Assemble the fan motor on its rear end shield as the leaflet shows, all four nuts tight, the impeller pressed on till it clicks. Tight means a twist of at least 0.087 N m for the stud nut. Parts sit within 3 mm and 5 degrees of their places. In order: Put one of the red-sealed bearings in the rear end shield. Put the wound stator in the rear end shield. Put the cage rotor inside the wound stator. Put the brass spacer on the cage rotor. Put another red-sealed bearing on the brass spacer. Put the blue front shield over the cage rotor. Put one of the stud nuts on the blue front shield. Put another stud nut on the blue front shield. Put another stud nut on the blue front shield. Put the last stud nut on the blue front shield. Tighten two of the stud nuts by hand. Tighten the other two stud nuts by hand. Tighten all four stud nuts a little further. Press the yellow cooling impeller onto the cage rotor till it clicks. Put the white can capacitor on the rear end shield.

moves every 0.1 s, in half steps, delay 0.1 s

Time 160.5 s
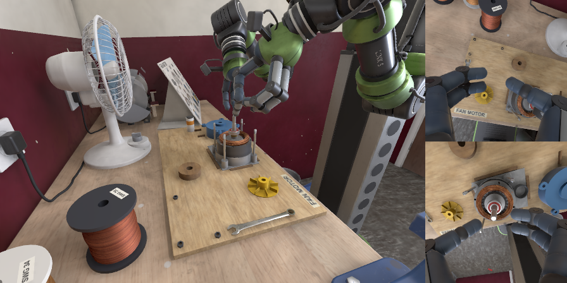C526 R512541381497600499486501599041t500471629i512528631m488529631e563524456 L512526340445582483458490590026t500522629i512479631m488479631e610532372

R490492595489474529500t500476514i500521513m500521513
R486504610488472531500t500475506i500525506m500525506
R485510618488472531500t500477502i500522503m500523503
R485514621489472532500t500484500i500519500m500519500
R487518617489472532500
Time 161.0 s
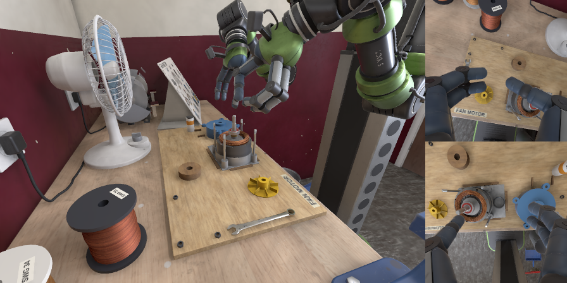C526 R509537400478597488467505594107t500437646i512561647m488561647e571530471 L512526341445582483458490590026t500522629i512479631m488479631e610532372

R487526609489472532500
R490546592488474531500t500499500
R492564573489476529500
R497578549492480524500
R499580528494484520500
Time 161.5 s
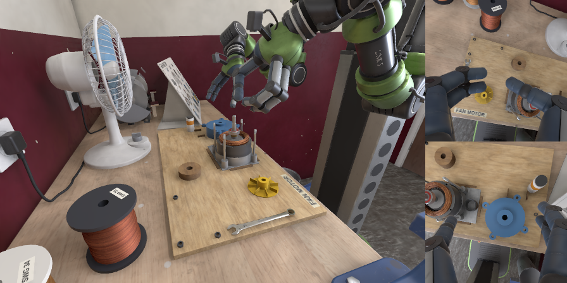C526 R505545422460588472448503585126t500428645i512571647m488571646e589533486 L512526341445582483458490590026t500522629i512479631m488479631e610532372

R501568513497488514500
R501552504497492508500
R501528501497496506500
hold
hold
